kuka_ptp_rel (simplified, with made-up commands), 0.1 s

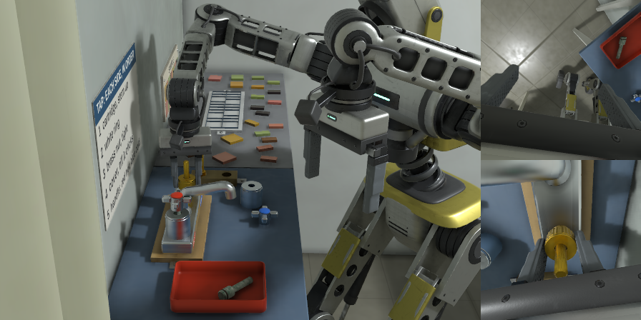R joints 114 53 -122 108 -80 74 167, 425 -248 72, 0 0 -100, 89 -46 0, 38. L joints 127 43 -104 73 113 -109 30, 477 292 317, 0 0 -100, 0 -100 0, 110. Torso joints 335. Base. Camera 1023 858 728, -50 -75 -43, -83 56 0

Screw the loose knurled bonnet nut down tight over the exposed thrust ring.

R: PTP_REL {A1 -0.01, A2 0.00, A3 0.01, A4 0.00, A5 -0.01, A6 0.00, A7 0.05}
R: GRIP(49.3)
